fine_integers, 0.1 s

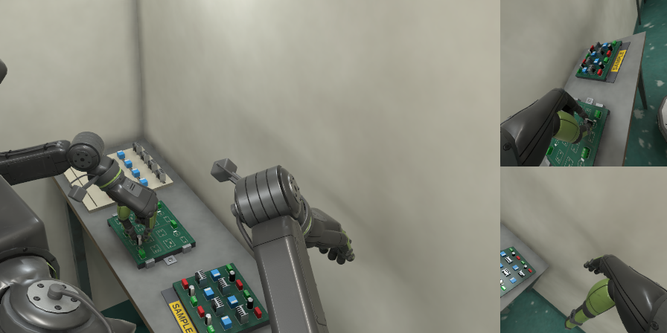R 411 -270 309, 0 0 -100, 100 0 0, 96, tips 15 -12 123, 21 106 124, 4 106 125, -13 107 122, -28 104 102. L 408 171 53, 0 0 -100, -63 78 0, 1, tips 15 -35 124, 16 -56 126, 6 -45 63, -10 -43 56, -22 -41 51. Base. Camera -88 -646 940, 57 57 -59, 73 -68 6
41108,-26965,30852,-22192,-22202,4,9600,1495,-1202,12307,2111,10563,12425,395,10632,12533,-1254,10667,12163,-2814,10435,10223,40847,17102,5303,10410,-29615,33,91,1495,-3464,12431,1592,-5644,12577,636,-4466,6317,-989,-4312,5573,-2181,-4115,5101,0,0,0

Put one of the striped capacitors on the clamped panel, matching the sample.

41077,-26912,30873,-22192,-22202,16,9600,1492,-1200,12307,2112,10562,12425,393,10631,12533,-1256,10666,12164,-2815,10434,10224,40798,17034,4888,10391,-29617,-19,0,1804,-5198,11817,1912,-4027,11916,632,-4459,6294,-1020,-4253,5596,-2107,-4032,5175,-5,1,-4
